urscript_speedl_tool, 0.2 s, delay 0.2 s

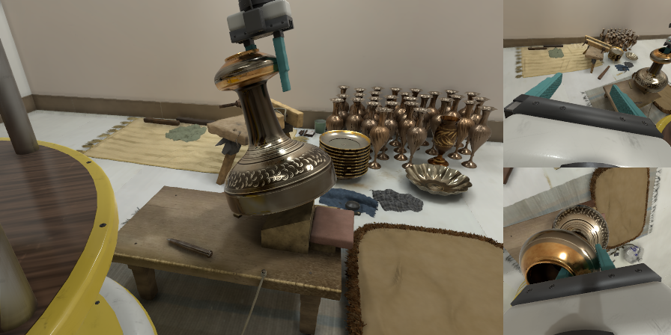R 39 158 632, 20 95 -24, 93 -26 -27, 39. L -612 40 668, 58 52 63, 72 3 -69, 110. Camera 625, -1 47 89, 100 2 0

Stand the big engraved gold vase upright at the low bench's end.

speedl(in_tool([-0.027, -0.095, -0.065, 0.19, 0.08, 0.00]), a=5) # right
rq_move(189) # right
speedl(in_tool([0.000, 0.000, 0.000, 0.00, 0.00, 0.00]), a=5) # left
rq_move(0) # left
